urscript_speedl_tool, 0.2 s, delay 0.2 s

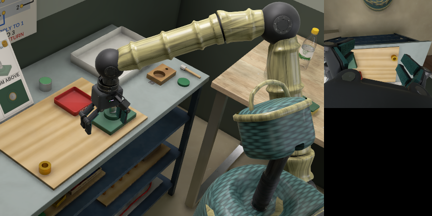R -22 1025 1153, 0 100 0, -83 0 -56, 112. Camera 1276, 10 63 77, 99 -16 0

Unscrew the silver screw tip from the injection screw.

speedl(in_tool([-0.220, -0.082, -0.004, -0.02, 0.01, 2.04]), a=5)
rq_move(0)
